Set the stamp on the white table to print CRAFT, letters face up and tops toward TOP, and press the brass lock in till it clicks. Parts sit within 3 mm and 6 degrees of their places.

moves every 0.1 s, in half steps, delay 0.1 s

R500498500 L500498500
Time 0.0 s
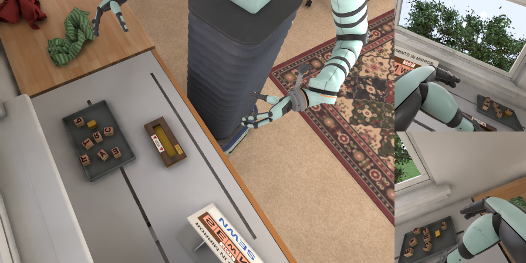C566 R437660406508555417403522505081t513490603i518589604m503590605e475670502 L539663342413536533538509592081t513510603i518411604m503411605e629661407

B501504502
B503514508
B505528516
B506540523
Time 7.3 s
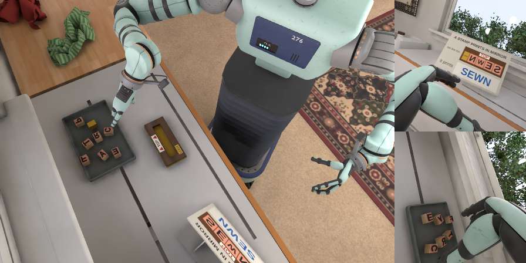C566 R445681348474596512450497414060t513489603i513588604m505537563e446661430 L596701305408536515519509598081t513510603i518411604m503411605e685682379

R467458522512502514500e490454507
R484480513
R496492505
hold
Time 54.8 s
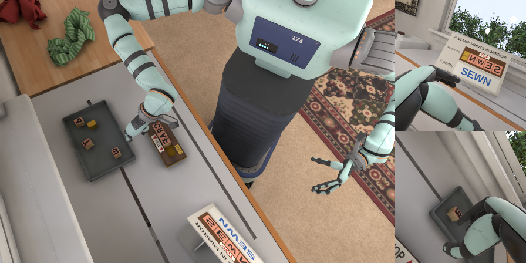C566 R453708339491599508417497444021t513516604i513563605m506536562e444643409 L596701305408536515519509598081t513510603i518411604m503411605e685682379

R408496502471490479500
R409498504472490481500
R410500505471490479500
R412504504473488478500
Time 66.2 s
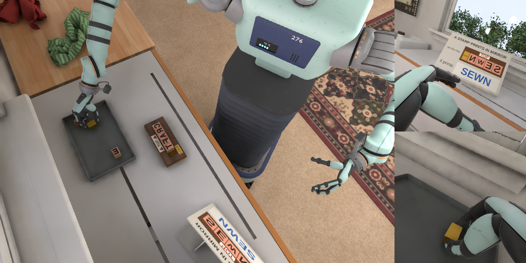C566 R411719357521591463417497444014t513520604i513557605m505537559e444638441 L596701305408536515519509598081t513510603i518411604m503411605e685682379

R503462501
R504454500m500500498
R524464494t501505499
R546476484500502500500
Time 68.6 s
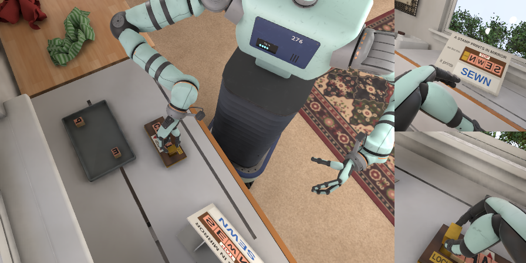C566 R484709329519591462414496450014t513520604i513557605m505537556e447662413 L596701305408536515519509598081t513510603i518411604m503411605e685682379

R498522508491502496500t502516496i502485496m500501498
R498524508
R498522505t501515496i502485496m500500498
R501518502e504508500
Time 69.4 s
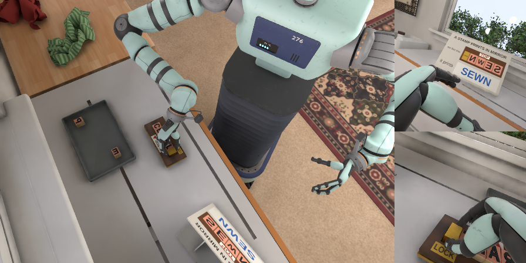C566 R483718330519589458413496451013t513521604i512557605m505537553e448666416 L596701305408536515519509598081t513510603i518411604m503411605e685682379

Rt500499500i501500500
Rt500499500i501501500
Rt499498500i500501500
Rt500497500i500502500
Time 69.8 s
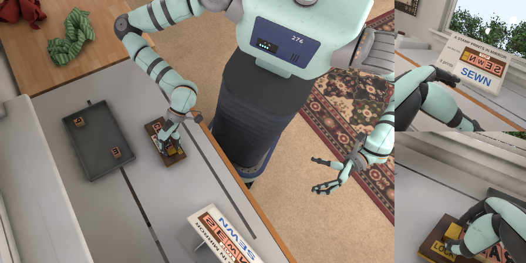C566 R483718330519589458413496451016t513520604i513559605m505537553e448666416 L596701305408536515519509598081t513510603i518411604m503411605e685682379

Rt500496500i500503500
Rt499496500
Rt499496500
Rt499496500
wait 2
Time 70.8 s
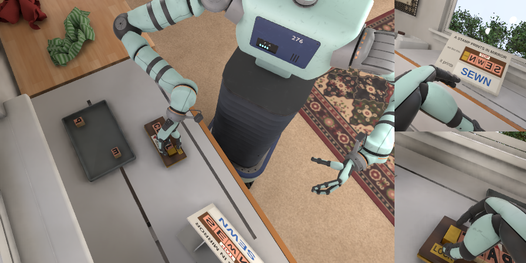C566 R483716330519589458413496451021t513515604i513561605m505536558e448666416 L596701305408536515519509598081t513510603i518411604m503411605e685682379

R502486499t500505500
Rt500508498i500493498m500501500
Rt500502500i500499500m500501500
Rt500504499i500496499
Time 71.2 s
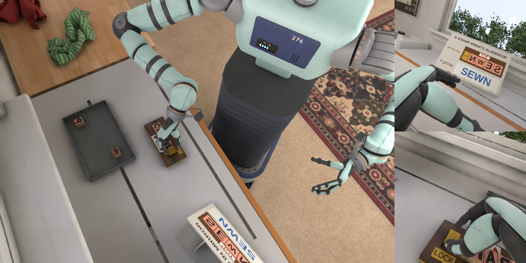C566 R483714330520588458413496451011t513522604i513555604m505537562e447665416 L596701305408536515519509598081t513510603i518411604m503411605e685682379

Rt501513496i502487496m500500498
Rt500502501i500498501m500500501
Rt499501501i499501501
Rt499498502i499503502
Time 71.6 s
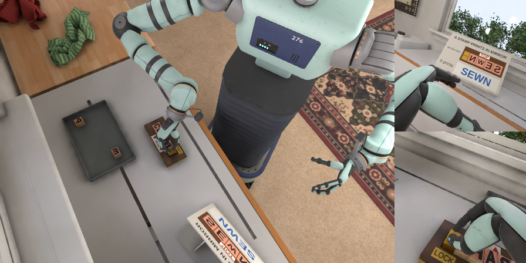C566 R483714330520588458413496451003t513528603i514550604m505537561e447665416 L596701305408536515519509598081t513510603i518411604m503411605e685682379

Rt500502501i500498501
Rt500504500
Rt500504499i500497499
Rt502517494i503484494m500500498
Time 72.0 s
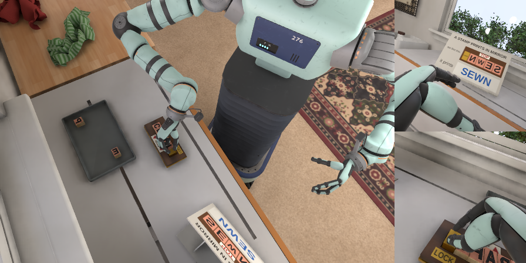C566 R483714330520588458413497451002t513529604i513550606m505537563e447665416 L596701305408536515519509598081t513510603i518411604m503411605e685682379

Rt500501500i500499500m500499500
Rt500504499i500495499m500500499
Rt500498500i499501500m500500497
Rt500497501i499503501m500500501
R501502502m500500501
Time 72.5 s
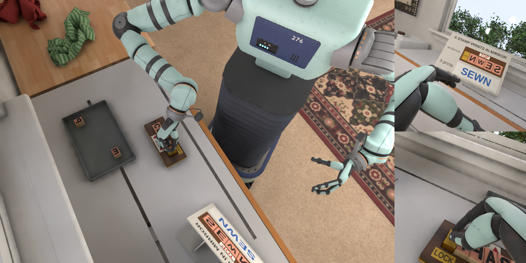C566 R483714330520588458413496451000t513534603i514544604m505537561e447665416 L596701305408536515519509598081t513510603i518411604m503411605e685682379

R501506502
R499508503
R498508501
R500512500
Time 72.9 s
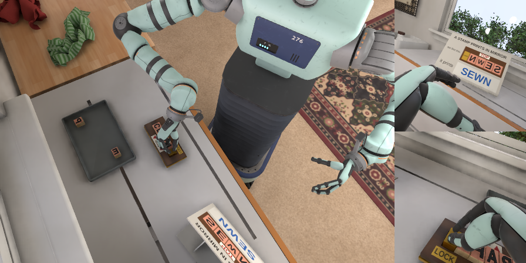C566 R483715330520588458413496451000t514531604i513548605m505537562e448665416 L596701305408536515519509598081t513510603i518411604m503411605e685682379

R500514500t498500500
R500516500
R500518500t497499501
hold
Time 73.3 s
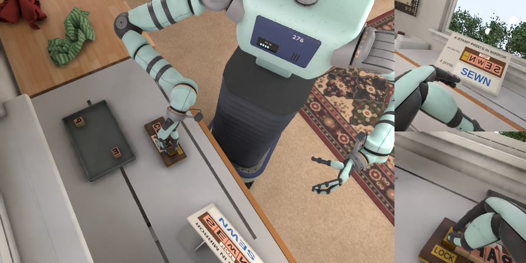C566 R483715330520588457413496451000t515531604i513548606m505537562e448666416 L596701305408536515519509598081t513510603i518411604m503411605e685682379

R499518498t496499501
hold
Rt495497501
R498516496i500498499
R498506496503500501500
R499496498t494494500i499501499
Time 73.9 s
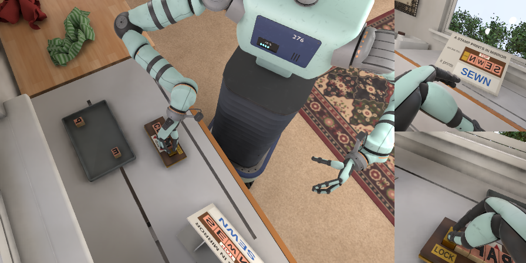C566 R484715330520588457413496451000t515533604i513549606m505537562e448666416 L596701306408536515519509598081t513510603i518411604m503411605e685682379

R499490498t493492500i499504500e497492495
R500490500i499503501e497490495
R502492504t498490500i499507501
Rt503490499i500512500
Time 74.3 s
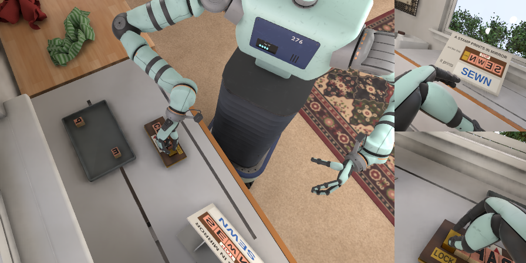C566 R483714329520589458413497451005t509526605i513550605m505537562e447665415 L596702305408536515519508598081t513510603i518411604m503411605e685682379

Rt504492500i500511500
hold
hold
Rt501500500
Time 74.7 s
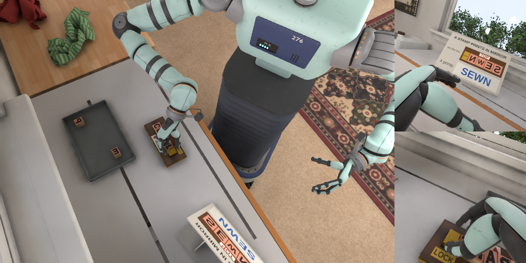C566 R483714330520589458413496451020t512517605i513561605m505537562e447664415 L596701305408536515519509598081t513510603i518411604m503411605e685682379

hold
Rt501499500i500501500
R499508503t500499500
R499518503t500501500i500499500
R499516503t500506499i500494499
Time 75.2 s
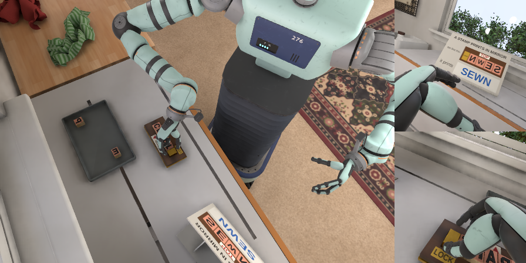C566 R483715330520589458413496451021t513516605i513563606m505537562e447665416 L596701305408536515519509598081t513510603i518411604m503411605e685682379

R499510503t500503500i500497500
Rt500505499i500495499
Rt501510498i501491498m500500498
Rt500499500i500498500m500500501
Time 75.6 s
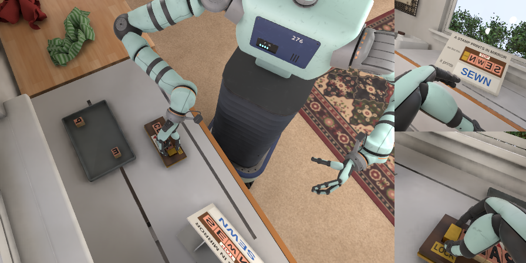C566 R483718330520589458413496451017t513519604i513559605m505537562e448666416 L596701305408536515519509598081t513510603i518411604m503411605e685682379

Rt500502500i500499500m500500501
Rt501508499i501493499m500500499
R501498502t501516496i502487496m500500497
Rt501516496i502486496
R501494502t501517496i502485496m500500497
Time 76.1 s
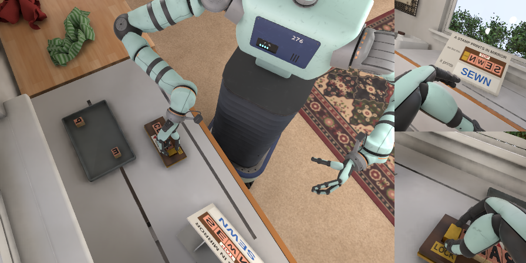C566 R483718330520589458413496451013t513520604i514556605m505537560e448666416 L596701305408536515519509598081t513510603i518411604m503411605e685682379

R500490500m500500497
hold
Rm500500497
R501492502t502515496i501487496
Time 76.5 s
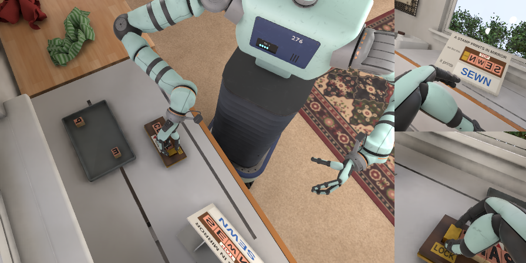C566 R483718330520589458413497451013t512520605i514555605m505537557e448666416 L596701305408536515519509598081t513510603i518411604m503411605e685682379

Rt502514496i501489496m500500498
R501494502t501510498i500492498
R501496502t501503499i501497499
R501498502t500499500i501501500m500500501
Rt500498500i501501500
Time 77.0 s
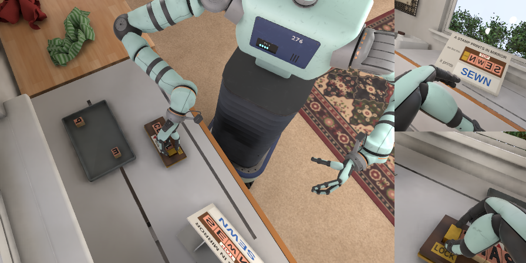C566 R483718330520589458413496451015t512519605i513557605m506537555e448666416 L596701305408536515519509598081t513510603i518411604m503411605e685682379

Rt500498500i500502500
Rt500497500i500502500
Rt500496500i500505500m500500501
Rt501497500m500500504
Rt501499500m500500505
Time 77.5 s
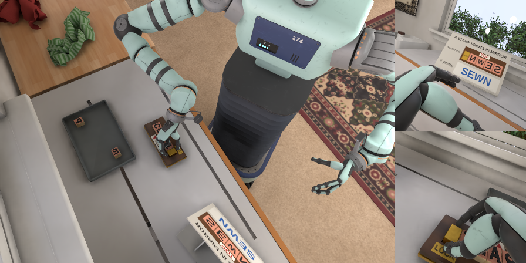C566 R483718330520589458413496451021t512516605i513561605m505537556e448666416 L596701305408536515519509598081t513510603i518411604m503411605e685682379

Rm500500505
Rt500498500i499503500
R499490503t500497500i499504500
R499482503t500498500i500502500
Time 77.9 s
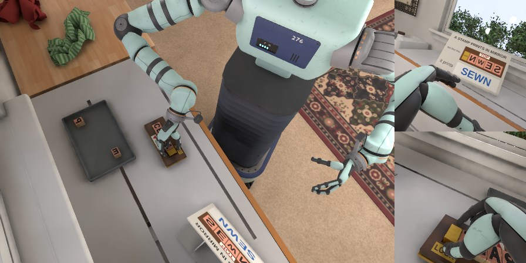C566 R483717330520589458413496451023t513514605i513564605m505536562e448666416 L596701305408536515519509598081t513510603i518411604m503411605e685682379

R501472502t500494500i500506500
R502464504t500498500i500502500
R504460507t500493500i500507500
R506458515t500489500i500510500e492474502
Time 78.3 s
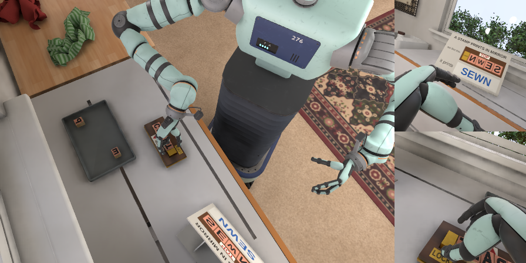C566 R483710330520589458413496451031t512510605i513569605m505537562e447663416 L596701305408536515519509598081t513510603i518411604m503411605e685682379

R509450525t500488500i500511500e489468506
R511440533m500500501e490466510
R512448530e491472509
R509460525
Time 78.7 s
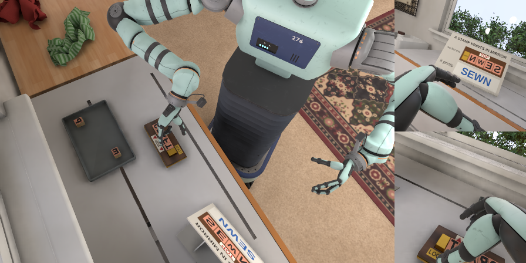C566 R485700336520589458413496451047t512498605i513580605m505536562e445657418 L596701305408536515519509598081t513510603i518411604m503411605e685682379

R514466517500498500500e505520513
R518468513e541624530
R508476514e593704538
R491490516500504500500e597668532
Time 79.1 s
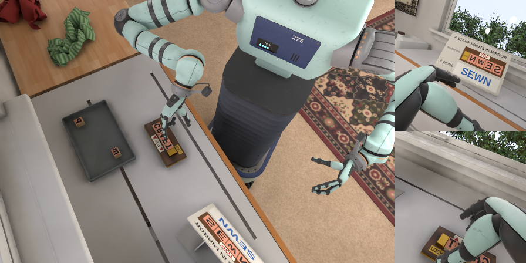C566 R488693339521589459414497449048t512498605i513580605m505537563e448666421 L596701305408536515519509598081t513510603i518411604m503411605e685682379

Re553576515
R499500503
hold
hold
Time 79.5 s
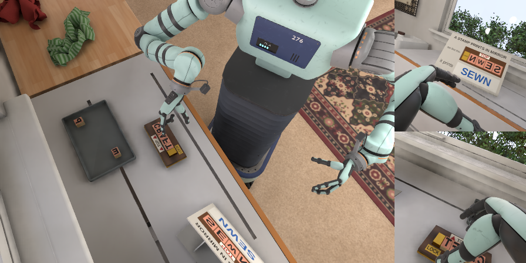C566 R487693340520589458413497451048t512498605i513580605m505537563e460687426 L596701305408536515519509598081t513510603i518411604m503411605e685682379

R499498503
hold
hold
hold
hold
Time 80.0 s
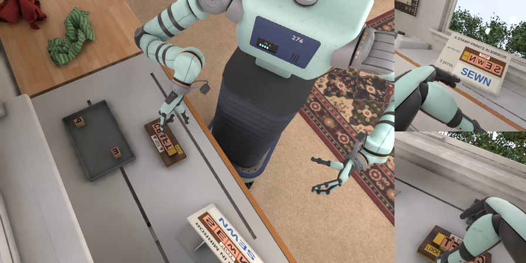C566 R487693340520589458413497451048t512498605i513580605m505537563e460687426 L596701305408536515519509598081t513510603i518411604m503411605e685682379

hold
hold
hold
hold
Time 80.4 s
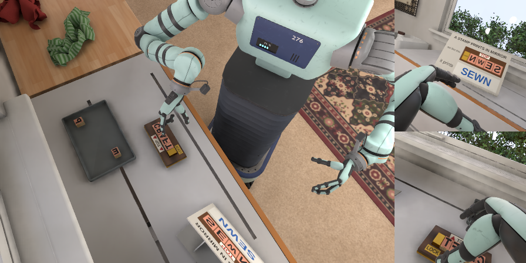C566 R487693340520589458413497451048t512498605i513580605m505537563e460687426 L596701305408536515519509598081t513510603i518411604m503411605e685682379

hold
hold
hold
hold
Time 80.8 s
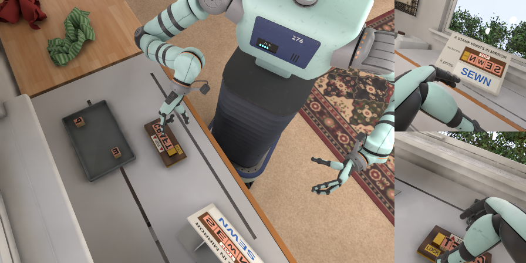C566 R487693340520589458413497451048t512498605i513580605m505537563e460687426 L596701305408536515519509598081t513510603i518411604m503411605e685682379

done
